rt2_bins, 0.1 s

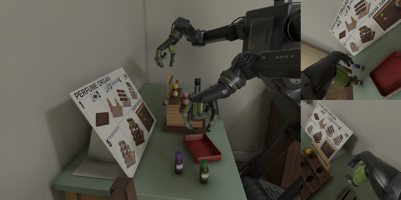R 465 -177 1032, -3 20 -98, 99 17 0, 32, tips 15 23 124, 24 70 126, 6 70 126, -10 40 66, -21 39 60. L 429 306 914, 18 24 -95, -98 5 -18, 40, tips 15 -20 124, 24 -74 125, 6 -74 125, -10 -40 66, -21 -39 60. Base. Camera 594 846 1185, -4 -95 -31, -100 5 -4

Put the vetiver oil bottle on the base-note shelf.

0 128 128 128 128 128 128 171 128 128 128 128 128 128 128 128 128 128 128 128 128 128 128 128 136 126 131 129 142 150 128 128 128 128 128 128 128 128 128 128 128 128 128 128 128 128 128 128
